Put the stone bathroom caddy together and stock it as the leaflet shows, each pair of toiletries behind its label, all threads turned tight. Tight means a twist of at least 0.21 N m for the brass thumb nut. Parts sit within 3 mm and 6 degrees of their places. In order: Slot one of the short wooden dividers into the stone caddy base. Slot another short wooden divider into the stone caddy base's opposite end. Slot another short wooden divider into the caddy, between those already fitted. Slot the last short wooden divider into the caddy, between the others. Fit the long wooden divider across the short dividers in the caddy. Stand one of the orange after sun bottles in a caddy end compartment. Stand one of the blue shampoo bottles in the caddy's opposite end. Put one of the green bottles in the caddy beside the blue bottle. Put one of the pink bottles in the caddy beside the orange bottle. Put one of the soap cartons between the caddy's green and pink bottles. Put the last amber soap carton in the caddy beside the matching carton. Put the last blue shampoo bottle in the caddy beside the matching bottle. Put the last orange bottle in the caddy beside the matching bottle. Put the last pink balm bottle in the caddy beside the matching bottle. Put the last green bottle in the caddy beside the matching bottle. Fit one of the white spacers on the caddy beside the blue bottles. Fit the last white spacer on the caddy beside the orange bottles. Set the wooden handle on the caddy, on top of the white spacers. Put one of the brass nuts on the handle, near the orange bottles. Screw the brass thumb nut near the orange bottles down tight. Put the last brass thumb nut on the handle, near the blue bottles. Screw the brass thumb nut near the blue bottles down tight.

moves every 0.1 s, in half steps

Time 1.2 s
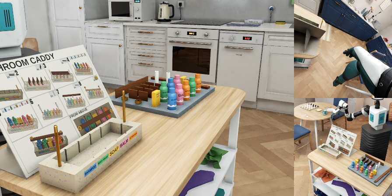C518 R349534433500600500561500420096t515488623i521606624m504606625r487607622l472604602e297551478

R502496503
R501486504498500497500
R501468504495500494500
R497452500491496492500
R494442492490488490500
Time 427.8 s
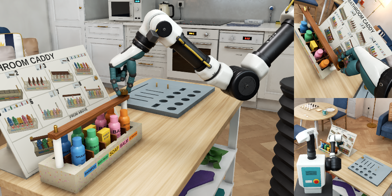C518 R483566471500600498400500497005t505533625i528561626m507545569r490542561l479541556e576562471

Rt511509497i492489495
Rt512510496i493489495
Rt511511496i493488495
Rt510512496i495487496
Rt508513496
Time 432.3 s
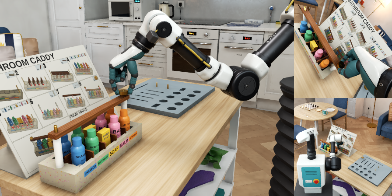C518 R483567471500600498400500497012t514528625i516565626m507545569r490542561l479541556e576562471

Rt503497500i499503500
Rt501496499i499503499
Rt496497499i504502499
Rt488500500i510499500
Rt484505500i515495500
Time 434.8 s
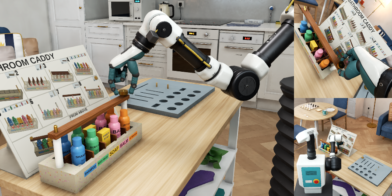C518 R483567471500600498400500497017t510524624i523567625m507545569r490542561l479541556e576562472

Rt490508500i509492500
Rt499510500i501490499
Rt507512499i494488498
Rt510513498i493487496
Rt510507499i494490497
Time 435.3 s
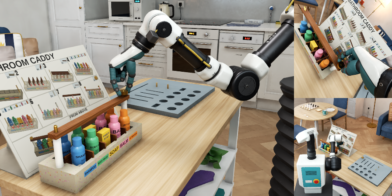C518 R483567471500600498400500497002t502535624i529558626m507545569r490542561l479541556e576562471

Rt510507499i494491497
Rt511507498i493491496
Rt512508498i493491496
Rt512509497i493490495
Rt512510497i493489496
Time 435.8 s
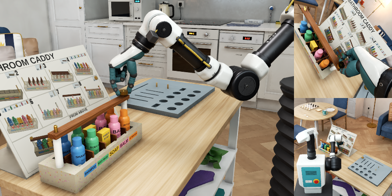C518 R483567471500600498400500497008t508530625i524562626m507545569r490542561l479541556e576562472

Rt511511496i494488496
Rt510513496i496487496
Rt508514496
Rt503499500i498501500
Rt502496500i499504500
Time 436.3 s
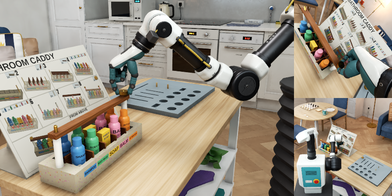C518 R483567471500600498400500497012t517528625i515564626m507545569r490542561l479541556e576562472

Rt500496500i500504500
Rt494497500i505502500
Rt487501500i511499500
Rt483506500i515495500
Rt487508499i512493499
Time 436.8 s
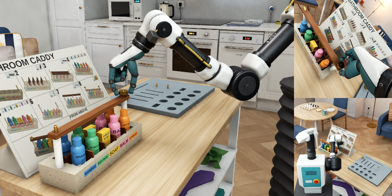C518 R483567471500600498400500497015t506525625i526566626m507545569r490542561l479541556e576562472

Rt496509499i505491499
Rt505511499i497489498
Rt510513499i493487497
Rt511508500i493489497
hold
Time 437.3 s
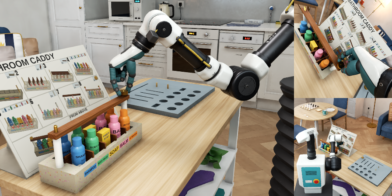C518 R483566471500600498400500497003t503534625i529559626m507545569r490542561l479541556e576562471

Rt511507498i494490496
Rt511508498i493490496
Rt512508497i492490495
Rt513510497i492490496
R505502496t513511496i493489495
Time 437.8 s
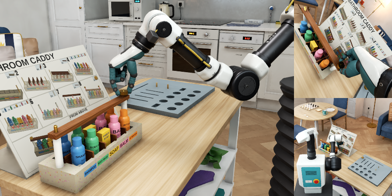C518 R483566471500600498400500497008t507530625i524562626m507545569r490542561l479541556e576562472

Rt512513496i495487496
hold
Rt505500500i498500500
Rt503497500i499502500
Rt502496500i499504500
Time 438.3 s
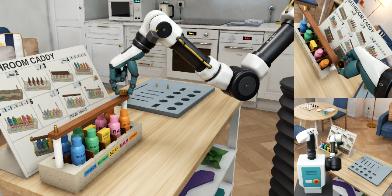C518 R483567471500600498400500497013t517527625i515566626m507545569r490542561l479541556e576562472

Rt497497499i502502499
Rt490499499i509500499
Rt484504500i514496500
Rt484507500i514493500
Rt492509500i508492500
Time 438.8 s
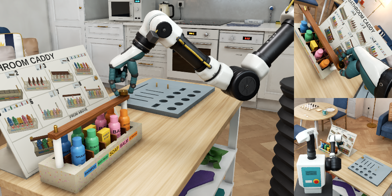C518 R483567471500600498400500497013t503527624i529565626m507545569r490542561l479541556e576562471

Rt502511499i500490498
Rt509513499i494487497
Rt509512498i492487496
Rt510507500i493490497
Rt511507499
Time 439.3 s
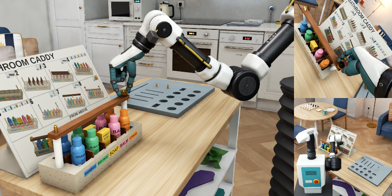C518 R483567471500600498400500497003t502534624i529560626m507545569r490542561l479541556e576562471

Rt512507498i494490496
Rt512508497i493490495
Rt512509497i492489496
Rt512511497i493489496
Rt510512496i494488496
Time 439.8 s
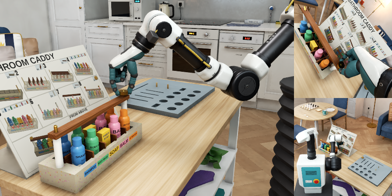C518 R483567471500600498400500497010t512529625i521564626m507545569r490542561l479541556e576562472

Rt508513496
hold
Rt502498500i499502500
Rt501495500i499504500
Rt499495500i500504500
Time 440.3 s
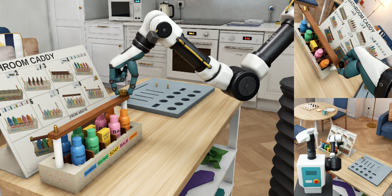C518 R483567471500600498400500497014t518527625i515566626m507545569r490542561l479541556e576562472

Rt493497500i506502500
Rt486502500i513498500
Rt483506500i515494500
Rt488508499i510492499
Rt497510500i502491499
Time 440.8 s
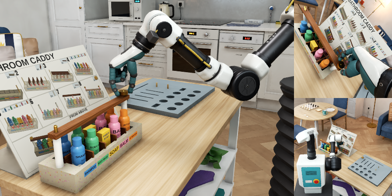C518 R483567471500600498400500497010t501528625i531563626m507545569r490542561l479541556e576562471

Rt506512499i495488498
Rt510513499i493487497
Rt511507499i494490497
hold
Rt511506498i494491496
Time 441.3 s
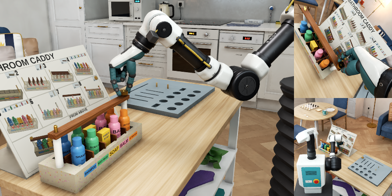C518 R483567471500600498400500497003t504534625i528559626m507545569r490542561l479541556e576562471

Rt511507498i493490496
Rt512508497i493490495
Rt512510497i493489496
Rt512511496i494488495
Rt511512496i495487496
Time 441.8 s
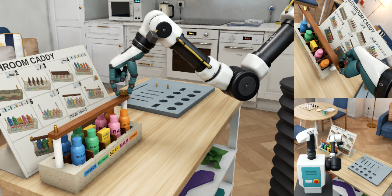C518 R483567471500600498400500497010t510529625i521563626m507545569r490542561l479541556e576562472

hold
Rt503499500i498501500
R504500495t502496500i499504500
Rt500495500
Rt496497500i504502500
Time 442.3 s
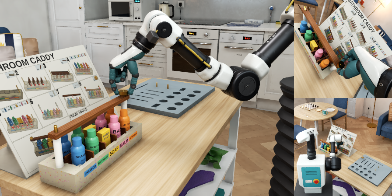C518 R483567471500600498400500497016t518525625i515567626m507545569r490542561l479541556e576562471

Rt488500500i510499500
Rt484505500i515495500
Rt485508500i513493500
Rt494509500i506492499
Rt503511499i498490498
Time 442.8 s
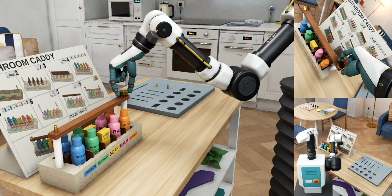C518 R483567471500600498400500497008t499530625i531561626m507545569r490542561l479541556e576562471

Rt509513498i493487496
Rt511508499i493489497
Ri494490497
Rt511507499i494490497
Rt511508498i493490496
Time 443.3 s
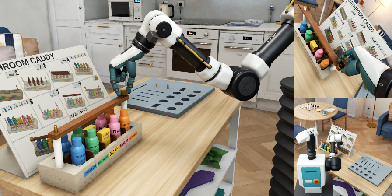C518 R483567471500600498400500497004t504533625i528560626m507545569r490542561l479541556e576562471

Rt512508497i493490495
Rt513510497i493490495
Rt512511496i493489495
Rt512512496i494488496
hold
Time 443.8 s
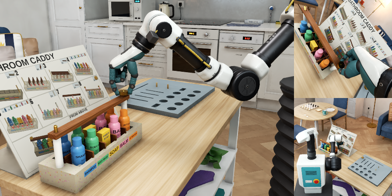C518 R483567471500600498400500497012t513528625i517565626m507545569r490542561l479541556e576562472

Rt505500500i498499500
Rt503498500i499502500
Rt502496500i499503500
Rt498497500i501502500
Rt492499500i508500500
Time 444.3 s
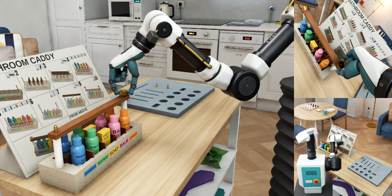C518 R483567471500600498400500497017t517524625i515568626m507545569r490542561l479541556e576562471

Rt485503500i514497500
Rt484507500i515493500
Rt490508499i509492499
Rt500510499i501490498
Rt507512499i494488497
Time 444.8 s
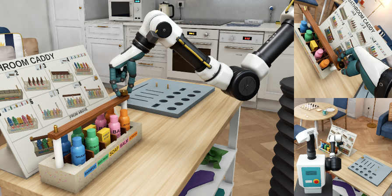C518 R483567471500600498400500497007t500531624i532561626m507545569r490542561l479541556e576562471

Rt510512499i493487497
Rt511508499i494490497
Ri493491496
Rt512507498
Rt511508498i492490496
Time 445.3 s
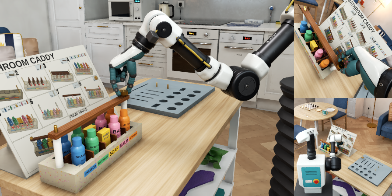C518 R483567471500600498400500497006t505532625i527561626m507545569r490542561l479541556e576562471

Rt511510497i493489496
Rt511511497i493489496
Rt511512496i494488496
Rt510513496
hold
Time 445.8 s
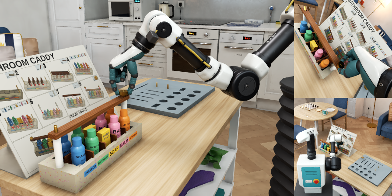C518 R483567471500600498400500497011t516528625i517564626m507545569r490542561l479541556e576562472

Rt502498500i498501500
Rt501495500i499504500
Rt500495499
Rt495497499i505502499
R502502496t487501500i511499500
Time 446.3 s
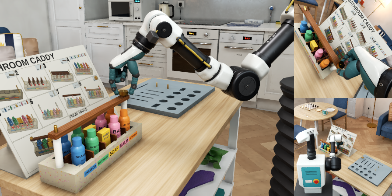C518 R483567471500600498400500497017t517524624i516568626m507545569r490542561l479541556e576562471

Rt483506500i515495500
Rt487508500i512493500
Rt496510500i505491499
Rt505512500i497489498
Rt510513499i493487497
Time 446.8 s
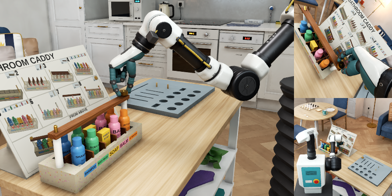C518 R483567471500600498400500497003t502534625i531558625m507545569r490542561l479541556e576562471

Rt510508499i493490497
Rt510507499i494491497
Rt511507498i494491496
Rt512508498i494491496
Rt513508497i493491495
